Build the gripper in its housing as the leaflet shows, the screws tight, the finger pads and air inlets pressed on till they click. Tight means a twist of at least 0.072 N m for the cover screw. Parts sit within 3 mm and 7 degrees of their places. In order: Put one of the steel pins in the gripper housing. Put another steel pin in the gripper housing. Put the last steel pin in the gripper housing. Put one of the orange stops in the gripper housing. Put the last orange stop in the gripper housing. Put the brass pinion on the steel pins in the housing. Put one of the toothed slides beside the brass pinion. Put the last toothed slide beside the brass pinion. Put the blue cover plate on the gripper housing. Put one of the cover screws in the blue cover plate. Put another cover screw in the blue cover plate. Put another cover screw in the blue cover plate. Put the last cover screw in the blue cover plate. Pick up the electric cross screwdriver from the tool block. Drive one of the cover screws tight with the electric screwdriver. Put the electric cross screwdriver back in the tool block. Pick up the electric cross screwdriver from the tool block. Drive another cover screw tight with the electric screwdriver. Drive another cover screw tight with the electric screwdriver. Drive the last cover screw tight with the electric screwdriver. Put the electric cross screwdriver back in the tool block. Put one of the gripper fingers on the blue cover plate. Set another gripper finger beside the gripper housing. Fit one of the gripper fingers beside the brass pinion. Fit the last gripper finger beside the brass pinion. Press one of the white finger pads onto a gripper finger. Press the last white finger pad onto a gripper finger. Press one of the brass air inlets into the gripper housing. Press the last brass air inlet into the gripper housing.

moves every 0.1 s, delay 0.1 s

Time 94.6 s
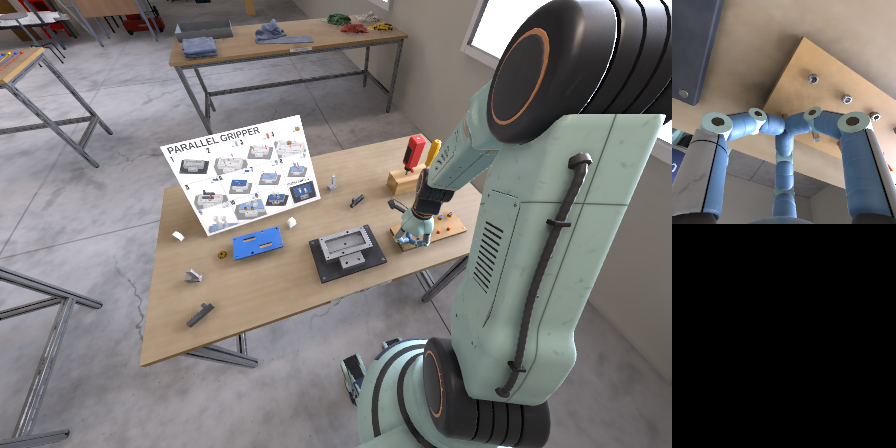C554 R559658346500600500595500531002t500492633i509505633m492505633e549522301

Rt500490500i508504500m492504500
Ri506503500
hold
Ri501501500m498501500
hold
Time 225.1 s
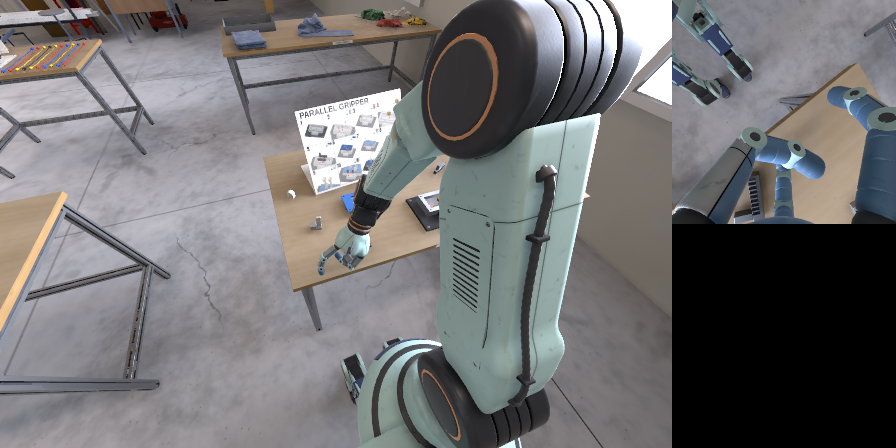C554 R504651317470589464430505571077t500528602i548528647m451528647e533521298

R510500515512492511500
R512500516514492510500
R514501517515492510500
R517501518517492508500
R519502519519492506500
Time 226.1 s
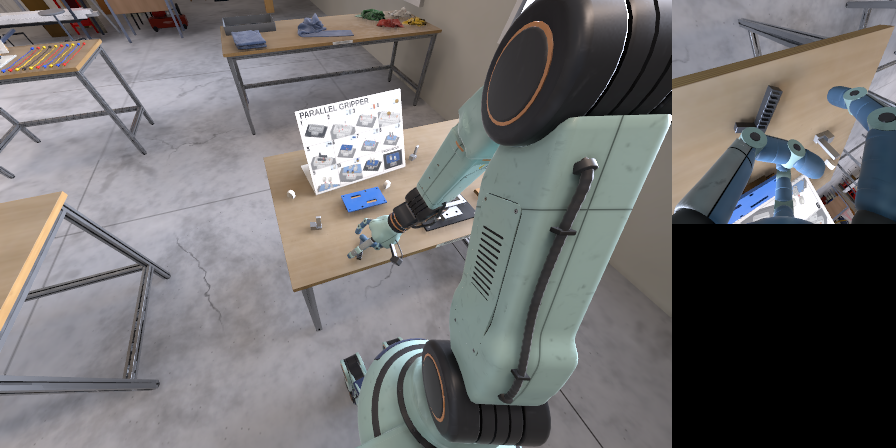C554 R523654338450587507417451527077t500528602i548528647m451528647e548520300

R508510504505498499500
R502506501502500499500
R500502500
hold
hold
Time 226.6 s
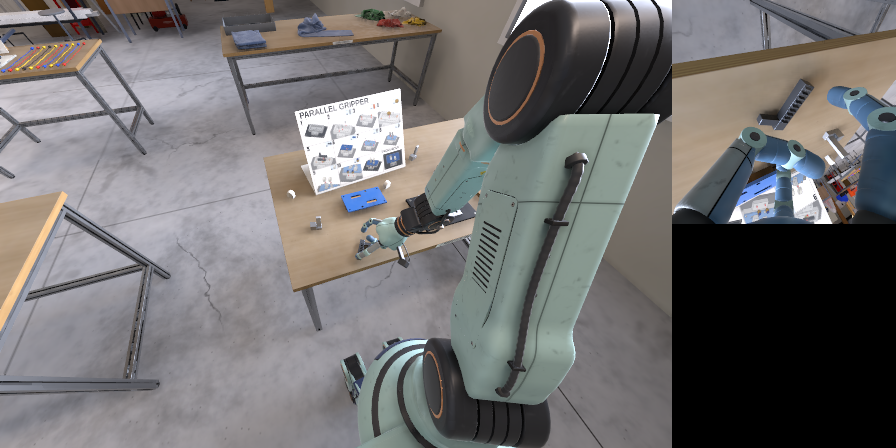C554 R526657340452587512416450521077t500528602i548528647m451528647e549522302

R500505498
R501511497500499500500
R501514498
R500514499
R500511499
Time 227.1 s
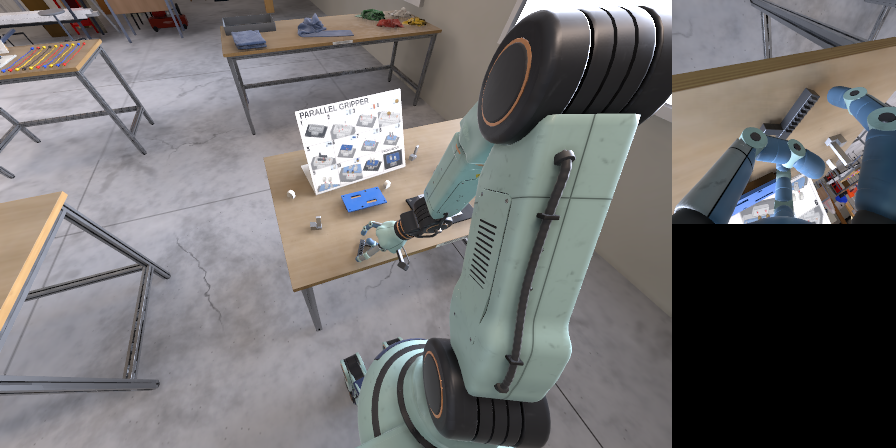C554 R526661339451587512416450520077t500528602i548528647m451528647e549524305

R500507499
R500503500
hold
hold
Ri491495500m510495500
Ri487493500m513493500
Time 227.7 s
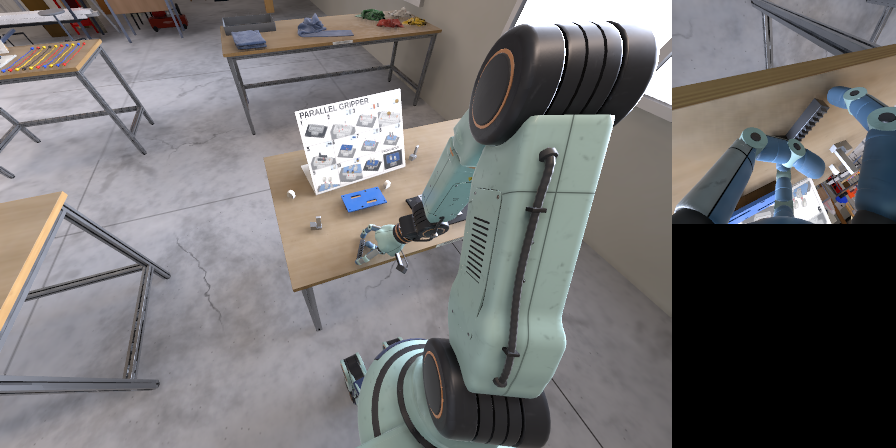C554 R526664339452587512416450520077t500528602i548528647m451528647e550527308

Ri488493500m513493500
Ri489494499m512493499
Ri487494498m514494498
hold
Rm513496498
Ri487497499
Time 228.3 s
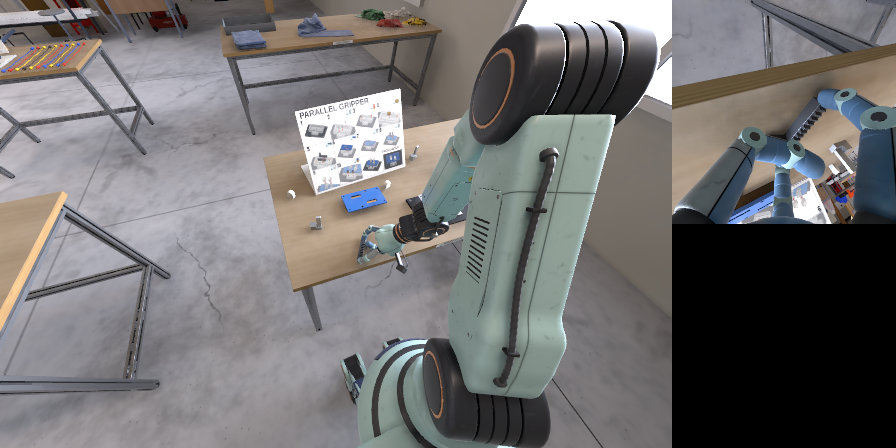C554 R526664339451587512416450520065t500528602i542521647m458521647e550527308

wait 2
R500499500
R500497500
R500497500
R500498500
hold
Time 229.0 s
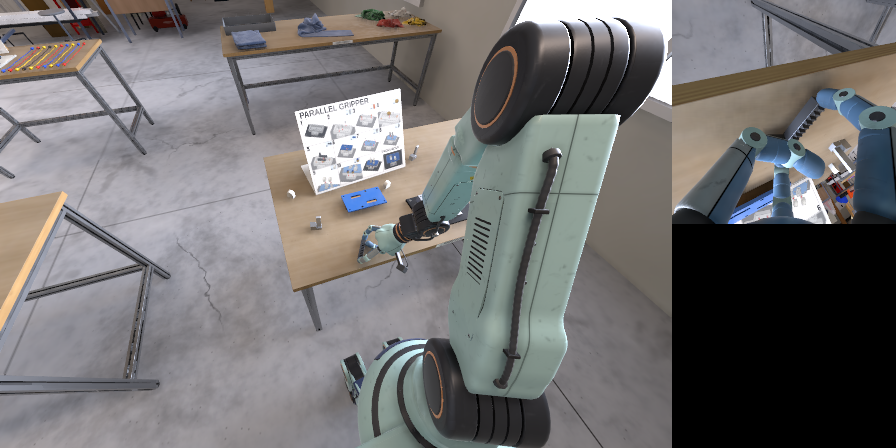C554 R526663339452587512416450520064t500528602i541520647m458520647e550526308

hold
Ri491498499m510499499
Ri486497499m514498499
hold
Ri486498499
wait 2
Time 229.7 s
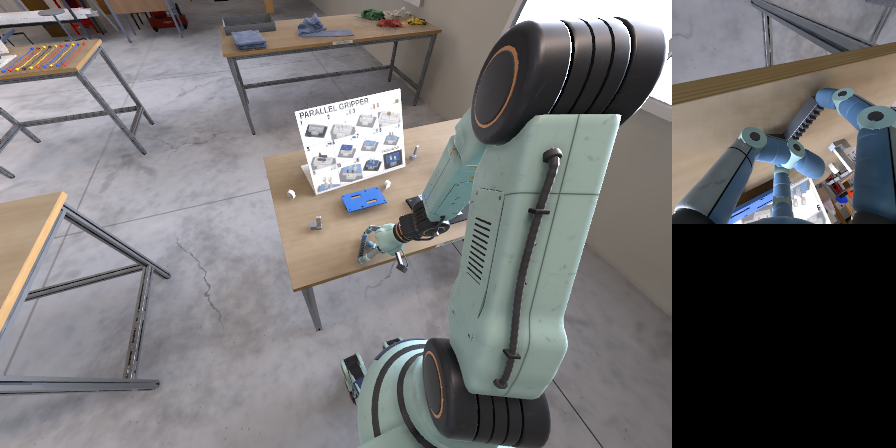C554 R526663339452587512416450520064t500528602i541520648m458520647e550526307

hold
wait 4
R500495500
R500491500
R500490500
R500491500
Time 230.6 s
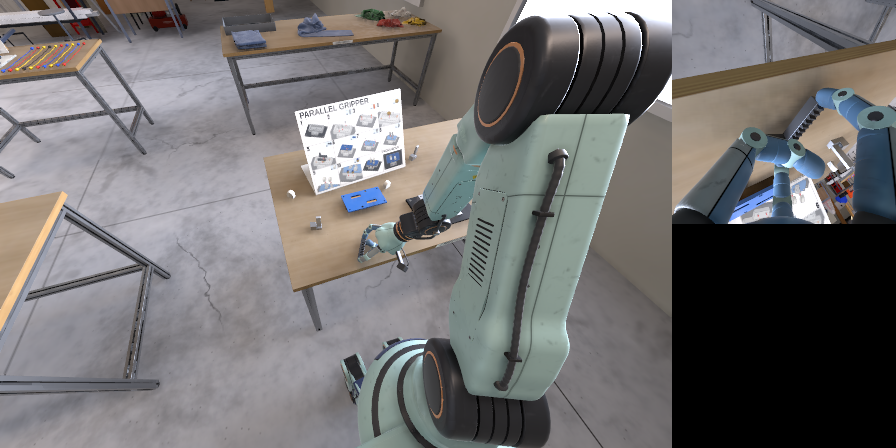C554 R526661339452587512416450520064t500528602i541520648m458520647e549525306

R501494500
hold
R500500500
hold
R499498500
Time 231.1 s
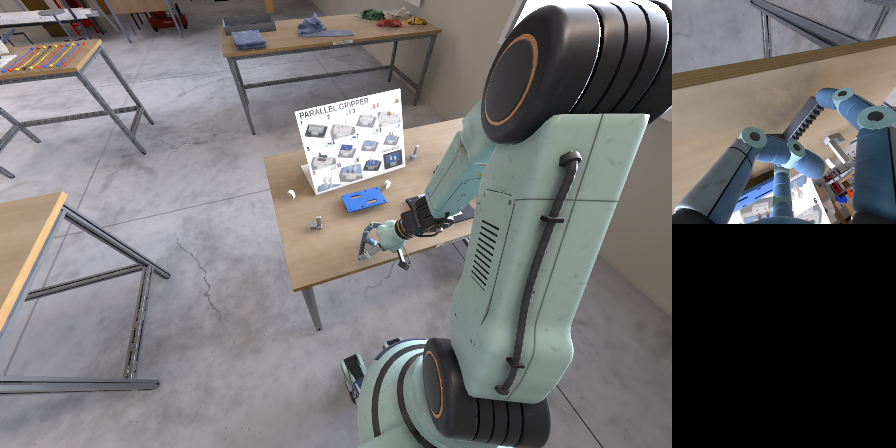C554 R526659339452587512416450520064t500528602i541520648m458520647e549523303

R498492499499500501500
R494486498497499502500
R484481494493496503500
R474480489489493504500
R472483485486492504500
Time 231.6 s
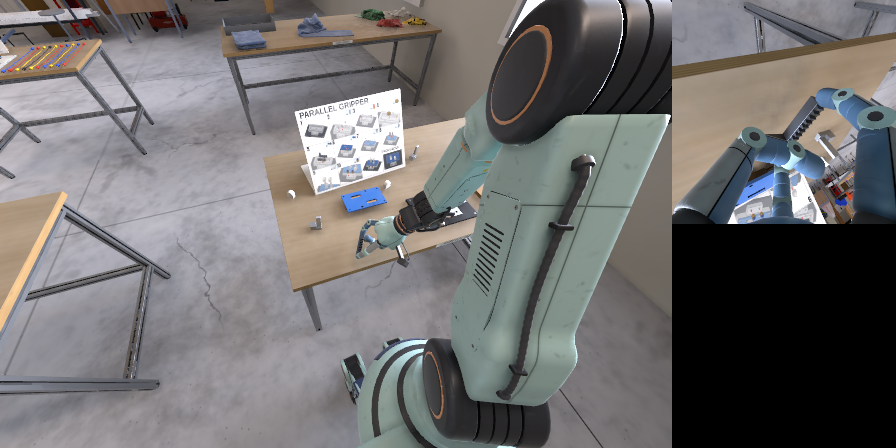C554 R523654338449586506416449521064t500528602i541520648m458520647e547520300

R475488482484492503500
R480491481483492500500
R484494480483492497500
R488496480484492495500
R492497481485492494500
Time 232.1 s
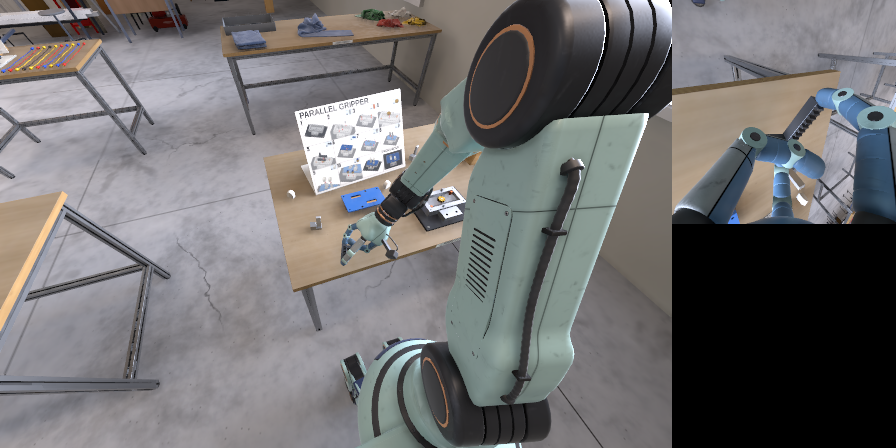C554 R510647327450582473414455523064t500528602i541520648m458520647e542521300

R496498482485492492500
R499499484486492490500
R501499487489493489500
R503499489491493488500
R505500491492494488500
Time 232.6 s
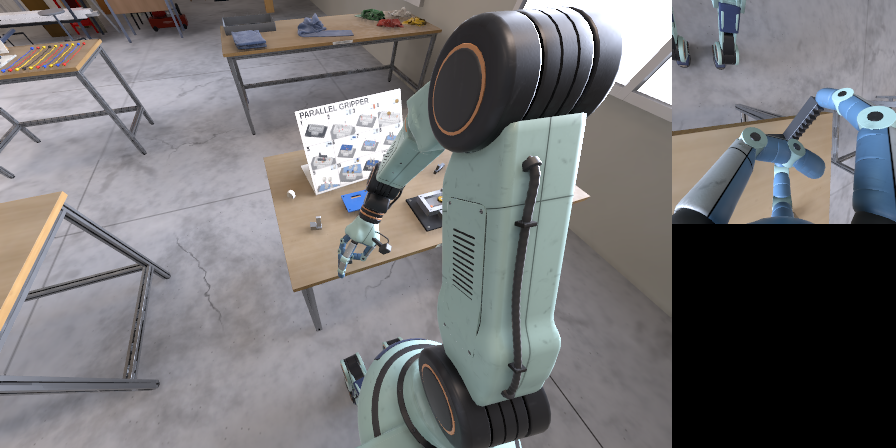C554 R509646317470579446405476519064t500528602i541520648m458520647e536524303

R506500494493494488500
R507501495494495487500
R507501497496495487500
R507500498497495488500
R507500500498495488500
